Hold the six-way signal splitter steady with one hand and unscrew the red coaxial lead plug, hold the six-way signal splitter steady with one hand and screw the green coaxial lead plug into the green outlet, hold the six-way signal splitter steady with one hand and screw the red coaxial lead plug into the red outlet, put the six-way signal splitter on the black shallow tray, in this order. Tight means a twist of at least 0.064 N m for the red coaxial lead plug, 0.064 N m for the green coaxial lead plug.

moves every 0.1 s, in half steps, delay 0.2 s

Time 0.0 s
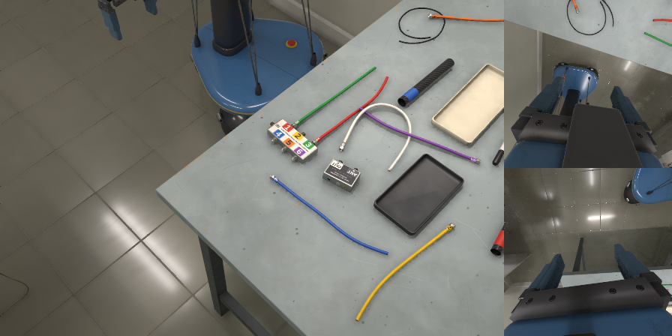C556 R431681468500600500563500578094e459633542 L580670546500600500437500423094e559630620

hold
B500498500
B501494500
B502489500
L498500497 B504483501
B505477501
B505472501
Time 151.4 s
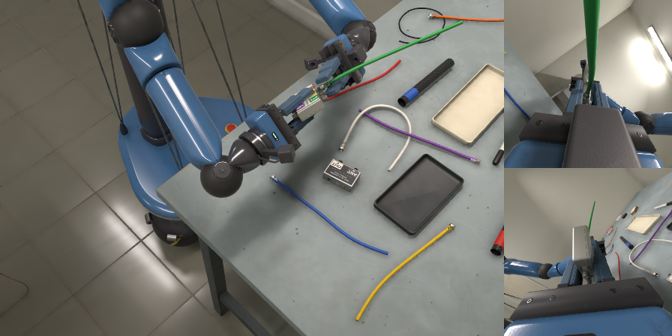C556 R525677411572488568554571455024e443652433 L530676416459475412446429545021e511654523

hold
hold
hold
hold
hold
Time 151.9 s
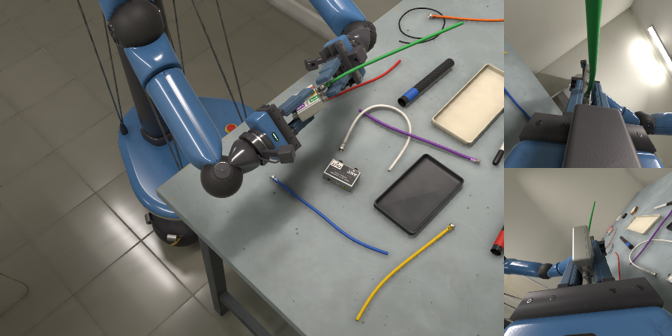C556 R525677411572488568554571455024e443652433 L530676416459475412446429545016e511654523

L498500501506498501500
L498500501519490504500
L498500501531484511500
L498500501538480514500
L499500498542478516500
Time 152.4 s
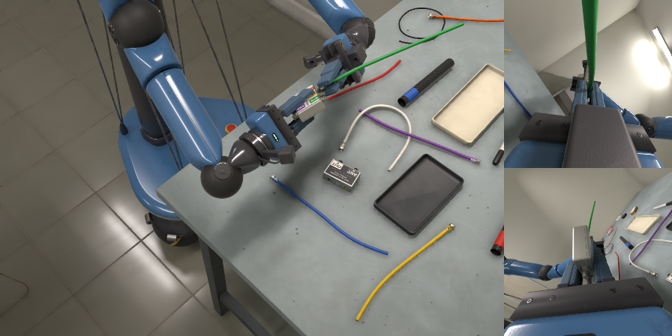C556 R525678411572488568554571455024e443652432 L531677415464484408446423535010e505658530

L499502498544478516500
L499502498544476516500
L501502497544476516500
L501502497544478516500
L502502499545476518500
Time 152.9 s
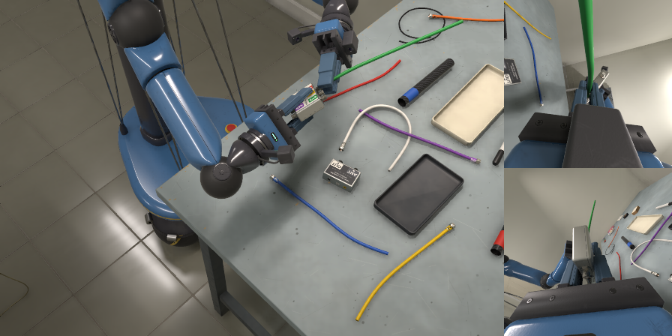C556 R524677411572487568555571456024e443652432 L531677415483516403454411493010e496662539

L500504500545476518500
L499506498554472520500
L502508499566466524500
L501510502575460527500
L501512504583456532500
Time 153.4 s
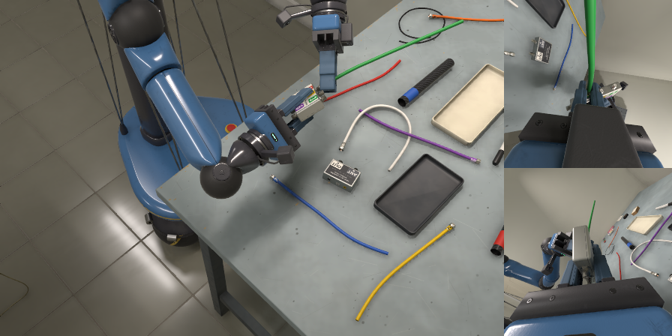C556 R524677411572487568555571456024e443652432 L532679416500557418476420444010e496661533

L500508507582456530500
L498504511568462523500
L496500512546474515500
L497498509523488509500
hold
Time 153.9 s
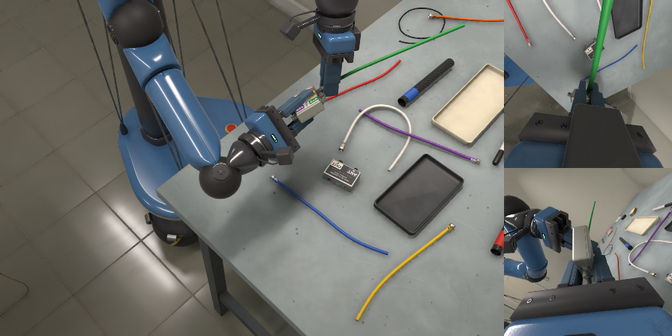C556 R525678410573488567554571455024e443652433 L532681418500598482524482405010e505642501

hold
hold
hold
hold
L497500499502500499511
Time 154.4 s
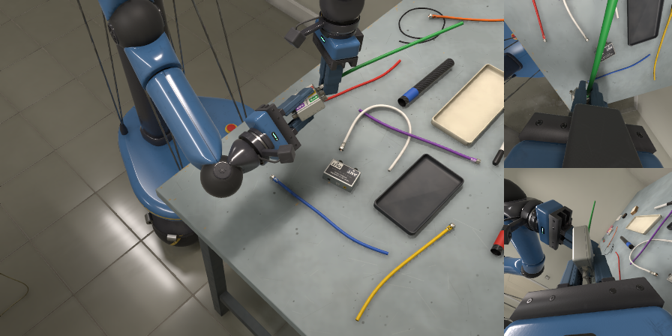C556 R525677411572488568554571455024e443652433 L532681419498599487528488405010e506641499

L498498501
L498498501
hold
hold
hold
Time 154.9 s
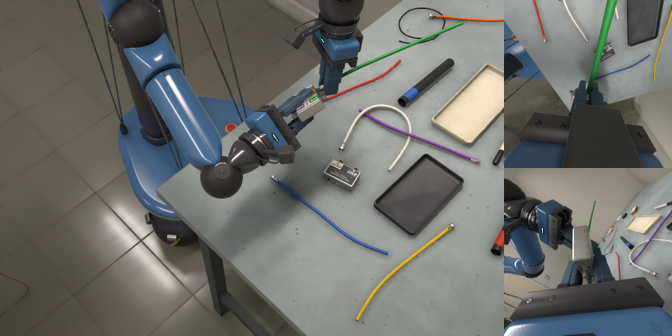C556 R525677411572488568554571455024e443652433 L532681419498599488528489405014e506640499

L500500500492506498500
L501500497473516492500
L501500494450526483500
L501498494429538475500
L500494493416544471500
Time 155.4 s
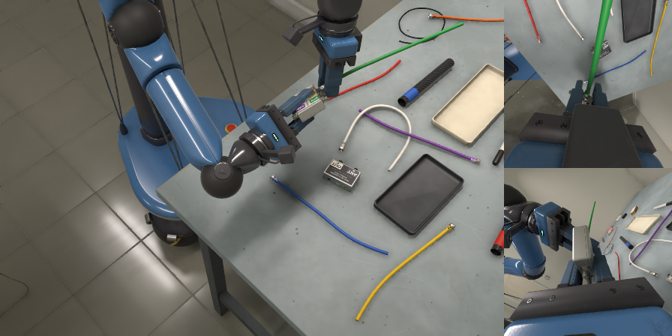C556 R525678410572488568554571455024e443652433 L532681418500598479522479405021e504644503

L498490494416544471500
L498490494423540474500
L500492493435532478500
L501494494445526481500
L501494497450524483500
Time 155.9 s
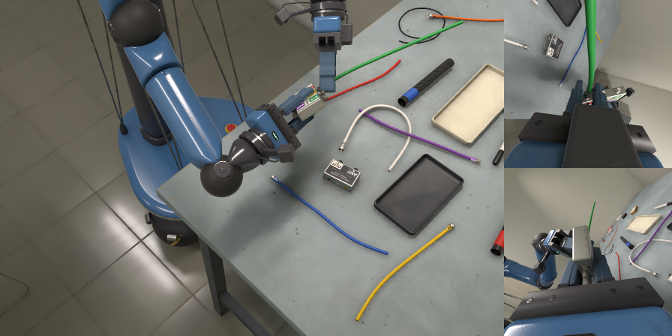C556 R525677411572488568554571455024e443652433 L532680416499559419477421443021e496661533

L498494501454524485500
L498494501454524485500
L497492499453524483500
L497492499453524483500
L498492501453524483500
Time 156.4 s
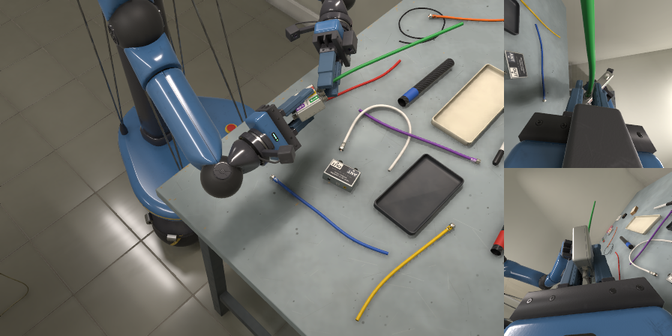C556 R525677411572488568554571455024e443652433 L531679415483517403455411493021e497662538

L497492502456522484500
L497490502458522484500
L497492502470516491500
L498496501488506496500
hold
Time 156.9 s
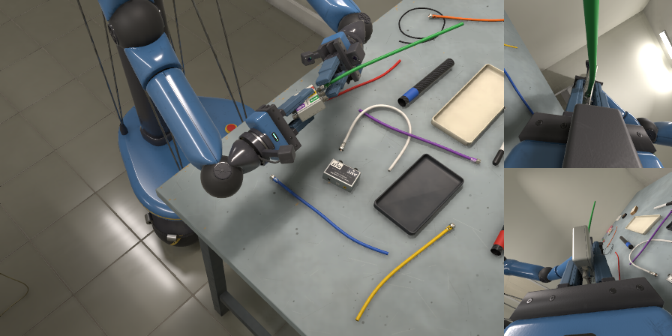C556 R525677411572488568554571455024e443652433 L531677416461480410446426540021e508656526

hold
hold
hold
hold
hold
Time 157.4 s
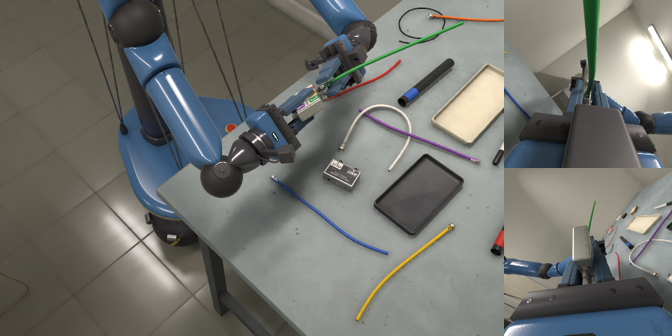C556 R525677411572488568554571455024e443652433 L530676416458476412446429545021e511654523

L498498501500500500479
hold
hold
hold
L500500500
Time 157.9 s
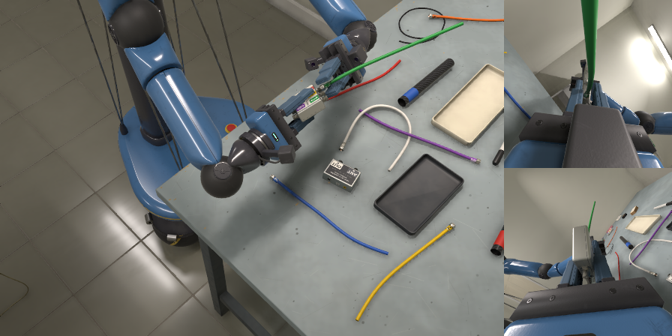C556 R525677411572488568554571455024e443652433 L530676416458476412446429545017e511654523

hold
L500500500504498502500
L500500500519490507500
L498498501531484511500
L497498502538480514500
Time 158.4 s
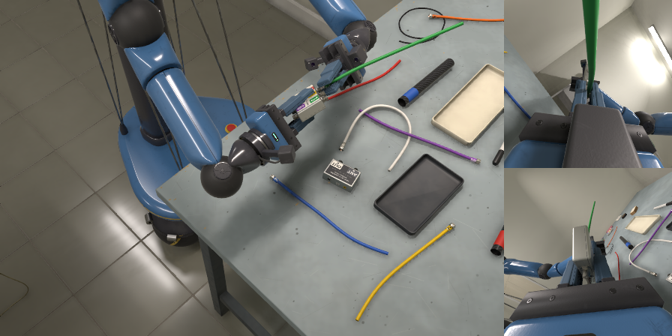C556 R525677411573488568554571455024e443652433 L530677416459477412446428544010e510654524

L498500501542478516500
L501502497544476516500
L501502497544476516500
L501502497544476516500
L501504497544478516500
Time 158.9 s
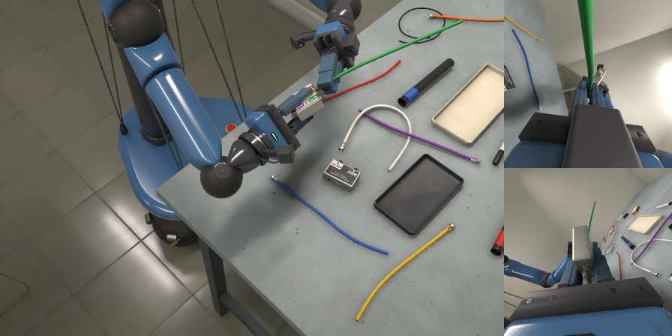C556 R524677411572487568555571456024e443652432 L531677416479508403452413503010e498662538

L502502499545478518500
L502502499545476518500
L500506500554472520500
L500508500566466524500
L501510502575460527500
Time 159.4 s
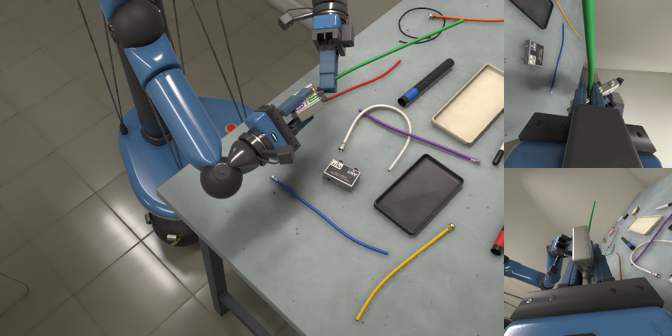C556 R524677411572486568555571456024e443652432 L532679416497548412470416455010e495662536

L502510503583454532500
L501508509582456530500
L498504511568464523500
L496502512548474514500
L497498509524486508500
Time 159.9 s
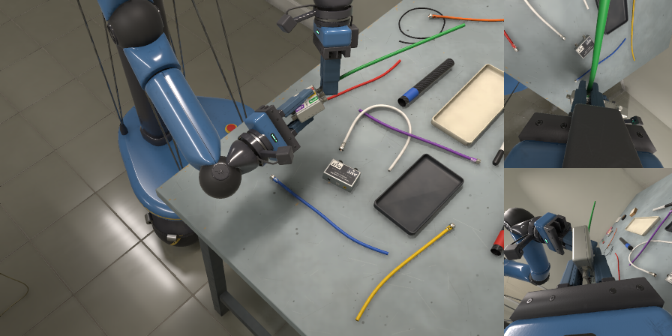C556 R525677410573487567554571454024e442652433 L532681417502594466514466407010e503648508

hold
hold
hold
hold
hold
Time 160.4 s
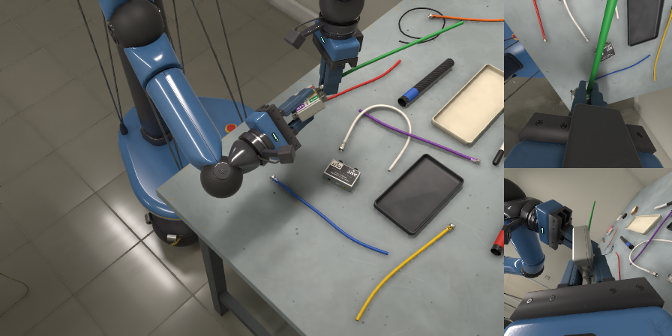C556 R525677411572488568554571455024e443652433 L532681419498599488528489405010e506640499

L498500501500502500511
hold
L498498501
hold
hold
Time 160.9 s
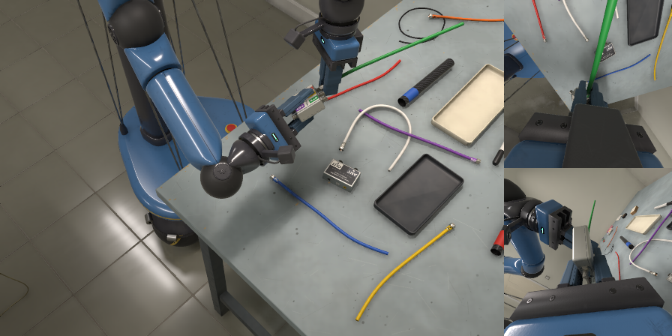C556 R525677411572488568554571455024e443652433 L532681419498599488527489405010e506641499

hold
L500500500492504498500
L501500497473514492500
L502500496450526483500
L503498493429538475500
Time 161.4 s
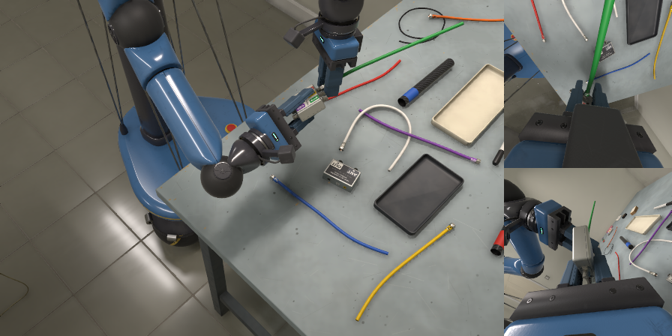C556 R525677411572488568554571455024e443652433 L532681419498599485526486404021e505642500

L500494493416544471500
L498490494416544471500
L498490494422540472500
L500492493434532476500
L501494494447526482500
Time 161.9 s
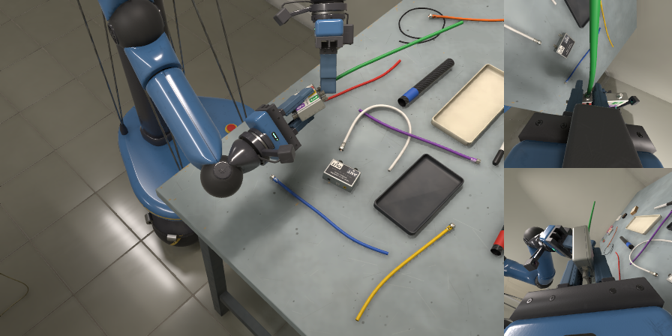C556 R525677411572488568554571455024e443652433 L532680417502569428485429431021e497659529

L501494497451524484500
L498494501451524484500
L498494501453524483500
L497492499453524483500
L497492499454524485500
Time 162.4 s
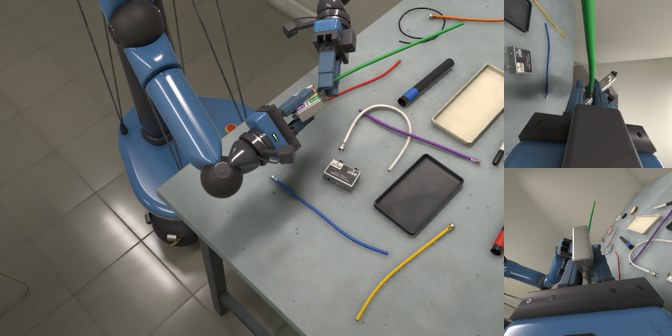C556 R525677411572488568554571455024e443652433 L531679415487524404458411483021e496662539

L497492499454524485500
L497492502456522484500
L497490502458522484500
L497492502471514488500
L498496501488506496500
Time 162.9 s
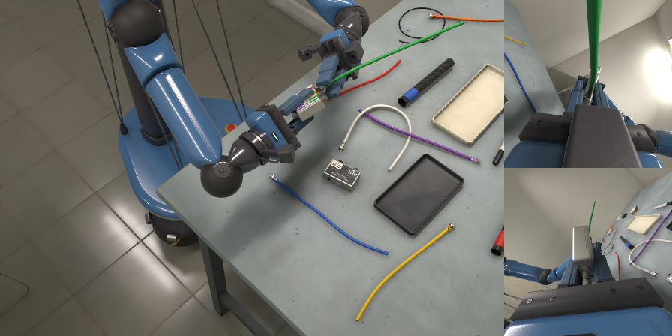C556 R525677411572488568554571455024e443652433 L531677416465486407447421532021e505658530

L497500502
hold
hold
hold
L500500500500500500479
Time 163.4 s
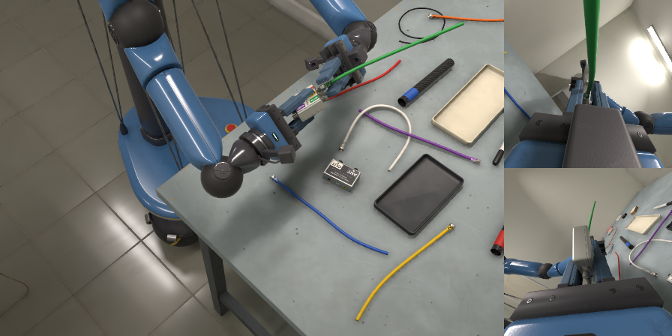C556 R525677411572488568554571455024e443652433 L531676416458475412446429545021e511654523

hold
hold
hold
hold
hold
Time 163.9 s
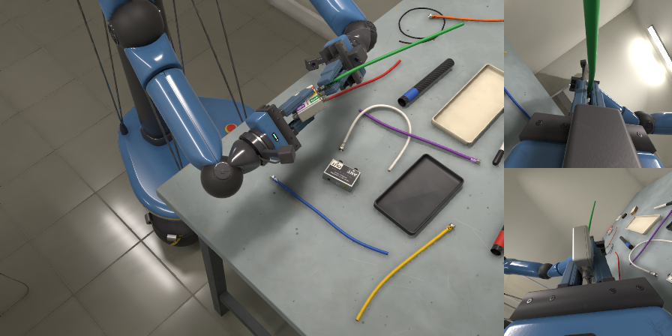C556 R525677411573488568554571455024e443652433 L531676416458475412447429545011e511654523

L500500500506498501500
L499500498519490507500
L498500501531484511500
L497498502537480512500
L498500501540478514500
L499502498544476516500
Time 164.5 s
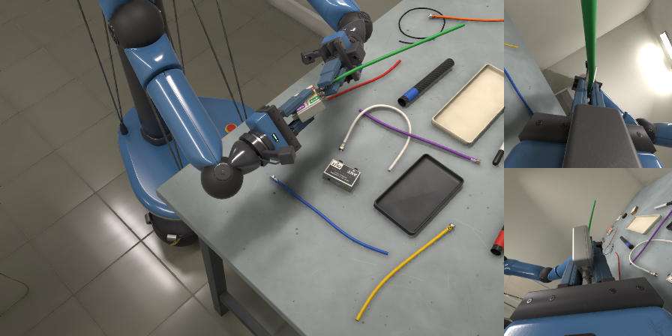C556 R525677411572487568554571455024e443652432 L531677415465486407447421531010e505658530

L501502497545476518500
L501502497545476518500
L501504497544478516500
L501502497544478516500
L502502499545476518500
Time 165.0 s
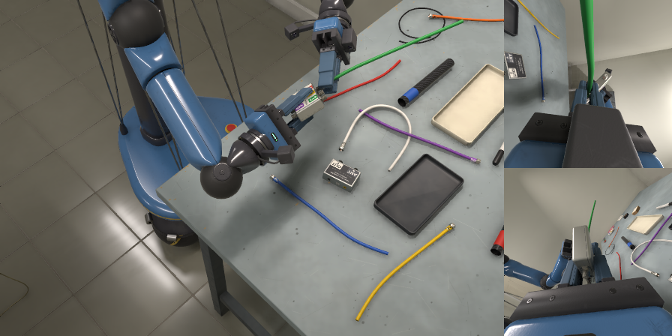C556 R524677411572487568555571456024e443652432 L531678416487524404458411483010e495663539

L500506500554472520500
L500508500566466524500
L501510502575460527500
L502512503585456530500
L500508507584456529500
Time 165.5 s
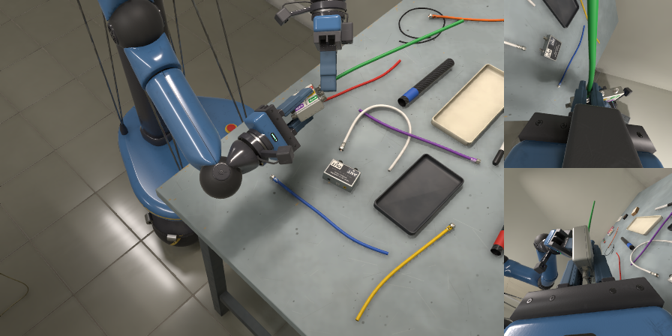C556 R524677410573486567555571455024e443652432 L532679416502568427485428433010e497660529

L498504511568462523500
L496500512547474517500
L497498509523488509500
hold
hold
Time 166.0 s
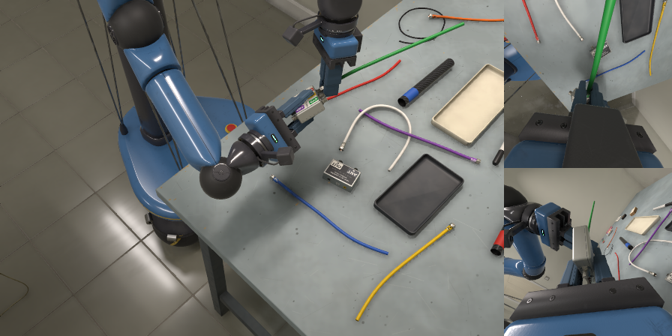C556 R525678410573488567554571455024e443652433 L532681418499599485526486404010e505642500

hold
hold
hold
hold
hold
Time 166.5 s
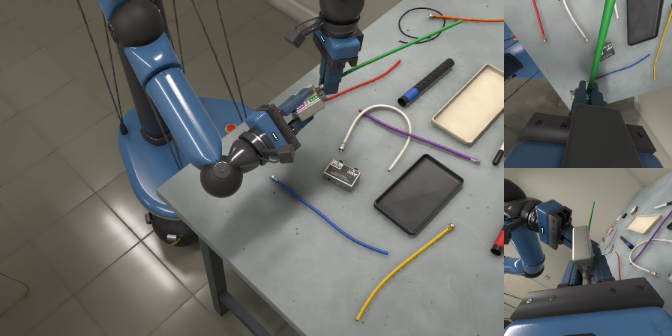C556 R525677411572488568554571455024e443652433 L532681419498599487528488405010e506641499

hold
hold
hold
hold
L498500501500500500511
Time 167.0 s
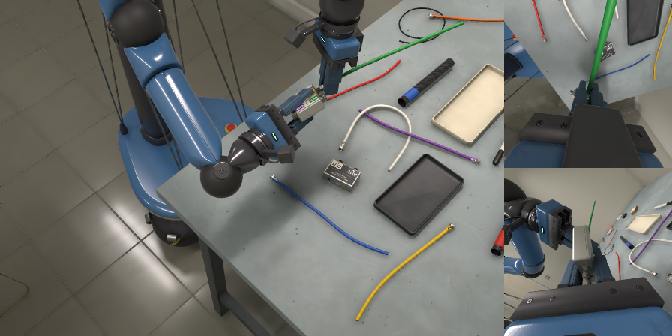C556 R525677411572488568554571455024e443652433 L532681419498599487528488405010e506641499

hold
hold
hold
hold
L500498500
L500498500496502498500
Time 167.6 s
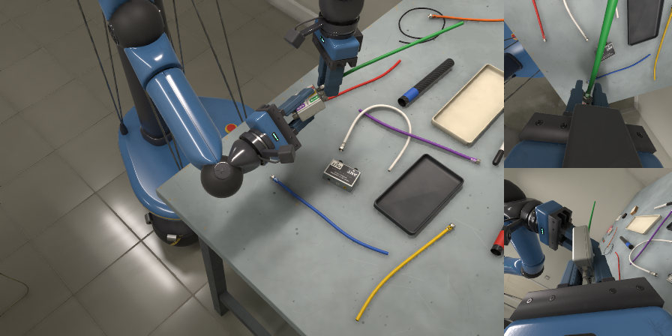C556 R525677411572488568554571455024e443652433 L532681419498599487528488405021e506641500

L501500497478512493500
L501500494456524484500
L503500493432536477500
L500496493418544473500
L498490494416544471500
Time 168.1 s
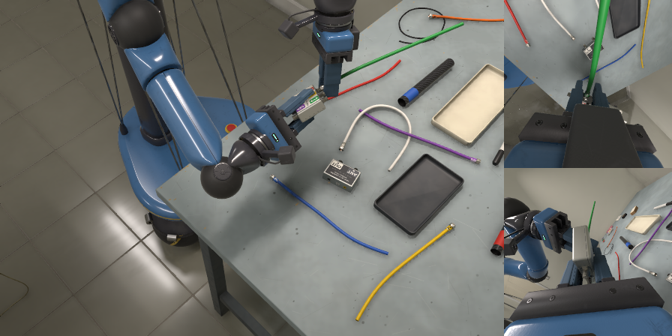C556 R525678410572488568554571455024e443652433 L532681417503593464513464408021e503647507

L498488494421542471500
L498492494431534476500
L499494496442528481500
L501494497450524483500
L500494500454524485500
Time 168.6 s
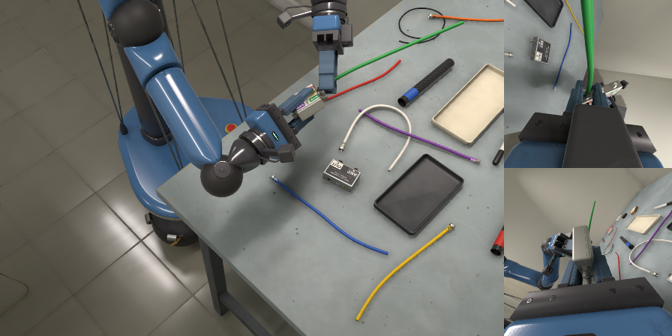C556 R525677411572488568554571455024e443652433 L532679416495546412469415457021e495662536

L498494501454524485500
L498492501453524483500
L497492499453524483500
L497492499453524483500
L497492502454522485500
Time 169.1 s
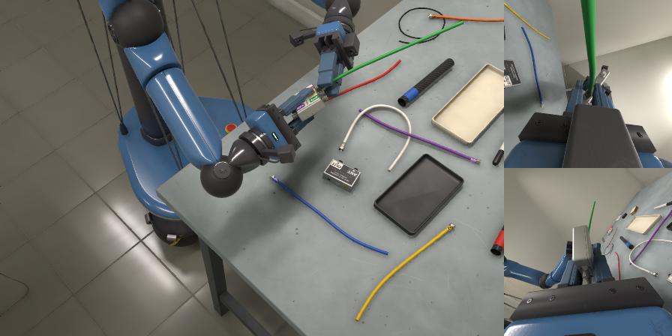C556 R525677411572488568554571455024e443652433 L531678416477506403451413506021e498662537

L497492502457522485500
L497492502468516488500
L498494501484508494500
hold
hold
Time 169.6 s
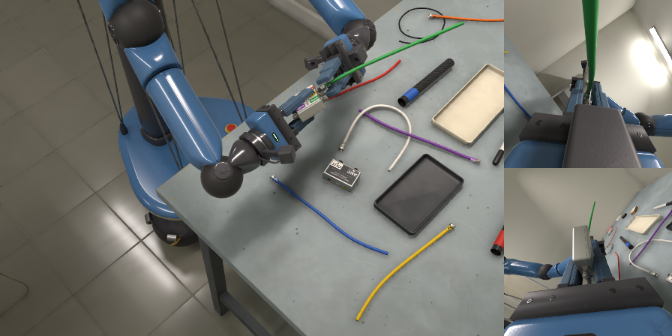C556 R525678411572488568554571455024e443652433 L531676416459476412446429545021e510655524

hold
hold
hold
L500500500500500500479
hold
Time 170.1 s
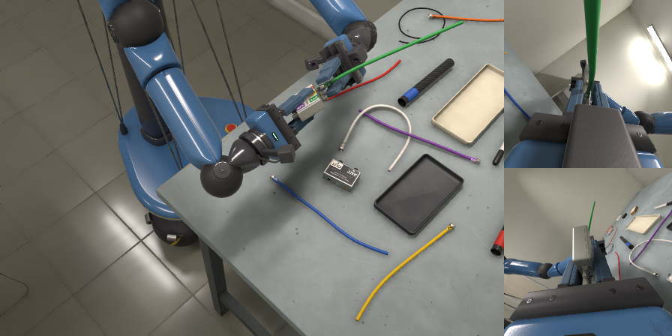C556 R525677411572488568554571455024e443652433 L531676416458475413446429546021e511654523

hold
hold
hold
hold
L500500500503498501500
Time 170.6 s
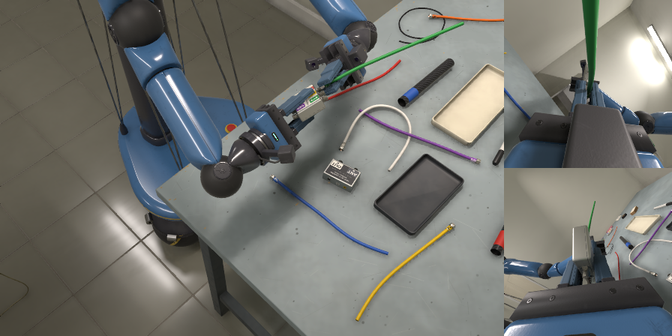C556 R525677411573488568554571455024e443652433 L531676416458475413446429546011e511654523

L500500500518492505500
L498500501531484511500
L497498502537480512500
L498500501540480514500
L499502498543478517500
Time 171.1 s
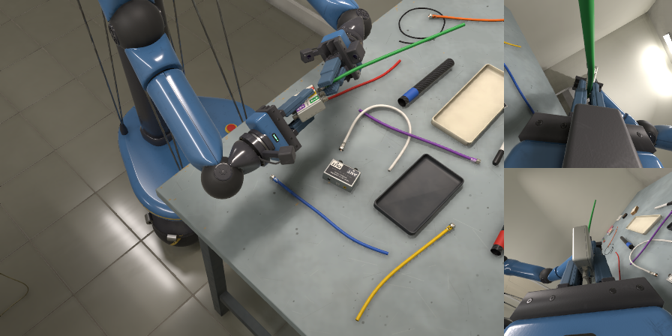C556 R525677411572487568555571456024e443652432 L531677416467489406447420528010e505658530

L501504497544476516500
L501502497544476516500
L501502497545476518500
L501502497545476518500
L500504500544476516500
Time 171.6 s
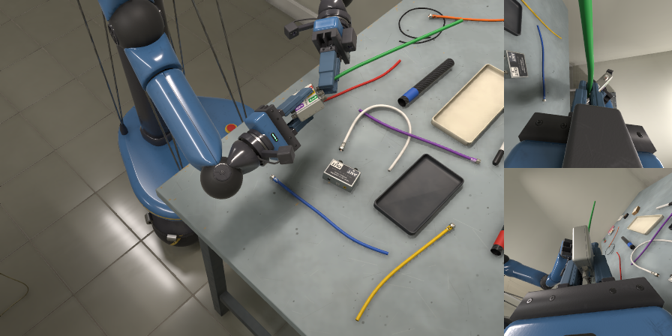C556 R524677411572486568555571456024e443652432 L531678415488527404459411480010e495663539

L500506500551474519500
L502508499564468525500
L503508501574462528500
L502510503582456530500
L500510507584454529500
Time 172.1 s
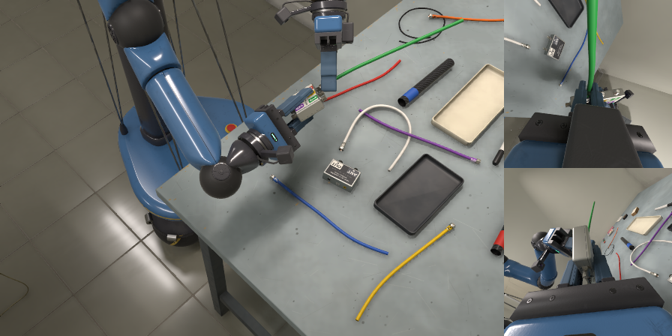C556 R524677410573487567554571455024e443652432 L532680416503571430487431429010e497660530

L498504511571460525500
L496502512553472518500
L497498509527486508500
L497498507
L498498504501500502500
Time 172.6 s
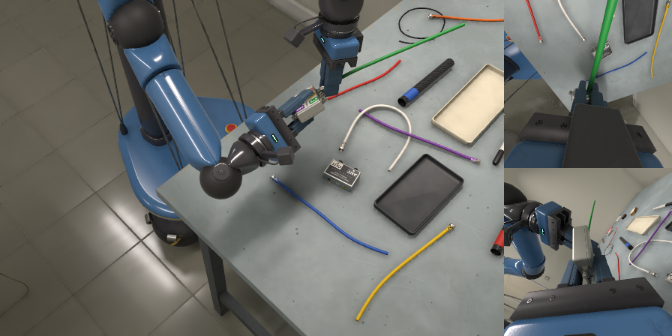C556 R525678410573487567554571455024e443652433 L532681418499599486527487404010e505642501

hold
hold
hold
L497500499500500500511
hold
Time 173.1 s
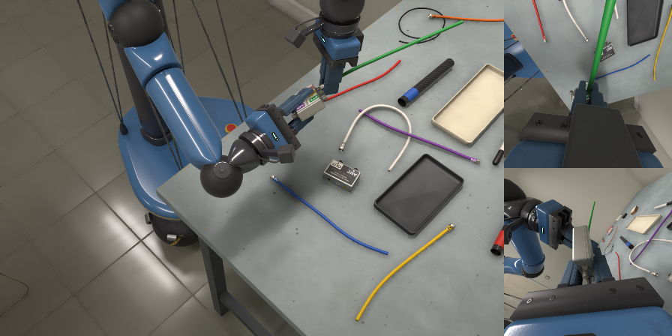C556 R525677411572488568554571455024e443652433 L532681419498599487528488405010e506641499

hold
hold
hold
hold
L500500500496504498500
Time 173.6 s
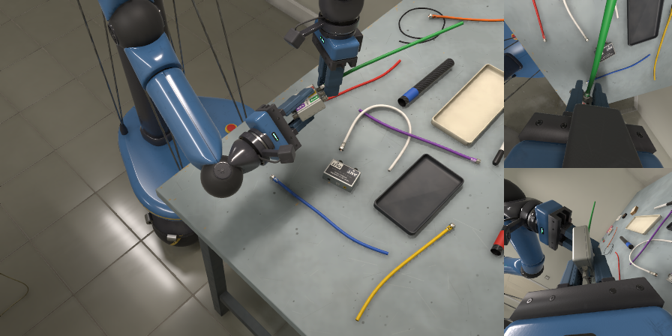C556 R525677411572488568554571455024e443652433 L532681419498599487528488405021e506641499

L502500499478512493500
L502500496454524485500
L501498494432536477500
L500494493419544472500
L497492492416544471500
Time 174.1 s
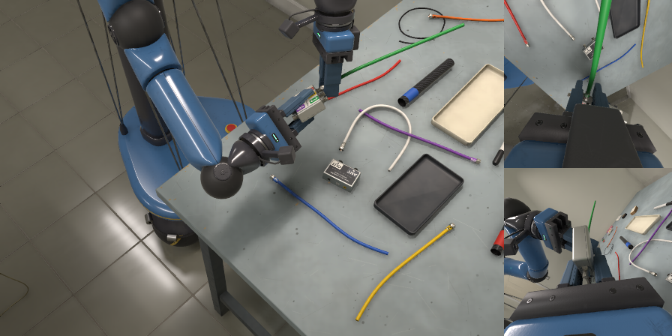C556 R525678410572488568554571455024e443652433 L532681418503593464513464408021e503648507

L498490494420540473500
L499490496431534476500
L501492494444528480500
L499496496450524483500
L500496500451524484500
